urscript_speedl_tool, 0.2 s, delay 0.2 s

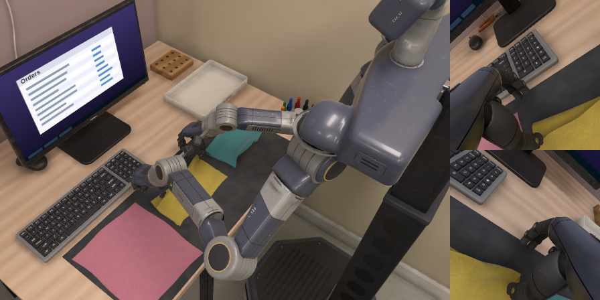R -67 1062 942, -3 100 -4, -81 0 59, 60, tips 15 9 125, 24 84 126, 6 84 126, -10 40 66, -21 39 60. L -183 1063 782, 3 100 4, 80 0 -59, 60, tips 15 -9 125, 24 -84 126, 7 -84 125, -10 -40 66, -22 -39 60. Base. Camera 1843, 3 74 67, 100 -4 0

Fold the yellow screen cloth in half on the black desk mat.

speedl(in_tool([-0.001, -0.073, -0.035, 0.00, 0.00, 0.00]), a=5) # right
rq_move(115) # right
set_thumb([0.000, 0.017, 0.000]) # right
set_index([0.000, -0.011, 0.000]) # right
set_middle([0.000, -0.010, 0.000]) # right
set_ring([0.000, 0.000, 0.000]) # right
set_little([0.000, 0.000, 0.000]) # right
speedl(in_tool([-0.004, 0.075, -0.036, 0.00, 0.00, 0.00]), a=5) # left
rq_move(116) # left
set_thumb([0.000, -0.021, 0.000]) # left
set_index([0.000, 0.016, 0.000]) # left
set_middle([0.000, 0.006, 0.000]) # left
set_ring([0.000, 0.000, 0.000]) # left
set_little([0.000, 0.000, 0.000]) # left
set_base([0.000, 0.000, 0.00])
